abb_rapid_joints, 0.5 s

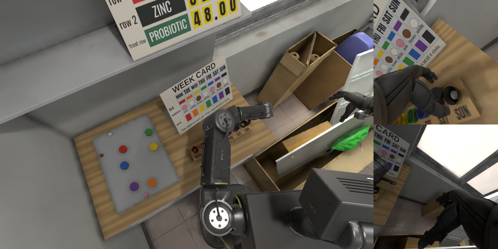R joints 157 81 -128 128 89 -81 45, 419 -315 372, 0 0 -100, 100 0 0, 81, tips 13 -10 103, 18 89 104, 3 90 105, -11 90 102, -24 88 86. L joints 93 -3 -118 74 79 -80 115, 522 -35 76, -23 -1 -97, -78 -59 19, 64, tips 13 -1 104, 20 -78 105, 5 -78 105, -8 -34 56, -18 -33 50. Torso joints 733. Base. Camera 122 282 1009, 39 0 -92, -6 -100 -3
T_ROB_R: MoveAbsJ [157.2,80.9,-127.5,127.6,88.9,-81.2,45.4], vmax, fine, tool0;
T_ROB_R: g_MoveTo 80.6;
T_ROB_R: Set_thumb [12.6,-10.4,103.3];
T_ROB_R: Set_index [17.7,89.0,104.3];
T_ROB_R: Set_middle [3.3,89.6,105.3];
T_ROB_R: Set_ring [-10.5,89.9,102.2];
T_ROB_R: Set_little [-23.7,87.9,85.8];
T_ROB_L: MoveAbsJ [92.6,-3.4,-118.1,73.6,78.9,-80.5,114.7], vmax, fine, tool0;
T_ROB_L: g_MoveTo 64.5;
T_ROB_L: Set_thumb [12.8,-1.2,104.1];
T_ROB_L: Set_index [20.2,-78.2,105.2];
T_ROB_L: Set_middle [5.0,-78.3,105.2];
T_ROB_L: Set_ring [-7.9,-33.8,55.9];
T_ROB_L: Set_little [-18.1,-32.8,49.7];
Set_torso [732.5];
Set_base [0.0,0.0,0.0];

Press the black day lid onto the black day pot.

T_ROB_R: MoveAbsJ [157.3,80.8,-127.5,127.5,89.1,-81.3,45.3], vmax, fine, tool0;
T_ROB_R: Set_thumb [12.5,-10.3,103.3];
T_ROB_R: Set_index [17.8,89.0,104.3];
T_ROB_L: MoveAbsJ [90.9,-1.0,-115.8,62.0,91.8,-79.2,80.3], vmax, fine, tool0;
T_ROB_L: g_MoveTo 63.7;
T_ROB_L: Set_thumb [12.8,-0.7,104.2];
T_ROB_L: Set_index [19.5,-78.1,105.3];
T_ROB_L: Set_middle [5.1,-77.6,105.2];
T_ROB_L: Set_ring [-7.9,-33.9,56.0];
T_ROB_L: Set_little [-18.0,-32.8,49.6];
Set_base [0.1,-0.2,0.0];
